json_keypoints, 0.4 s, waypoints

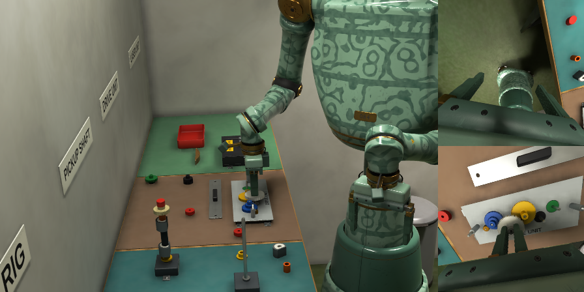R 229 -292 56, 1 1 -100, -82 -57 -1, 13. L 388 136 125, 0 0 -100, 0 -100 0, 110. Base. Camera 1497 508 808, -75 -54 -38, -57 82 -6
{"right": {"points": [228.5, -292.8, 175.9, 242.8, -282.3, 56.1, 215.9, -300.9, 55.7]}, "left": {"points": [388.5, 135.9, 244.7, 388.4, 70.9, 124.7, 388.4, 200.9, 124.7]}, "base": [0.0, 0.0, 0.000]}

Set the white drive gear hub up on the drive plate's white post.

{"right": {"points": [228.4, -292.5, 162.2, 236.9, -285.8, 42.3, 220.4, -297.1, 42.2]}, "left": {"points": [388.4, 135.8, 244.7, 388.4, 70.8, 124.7, 388.4, 200.8, 124.7]}}
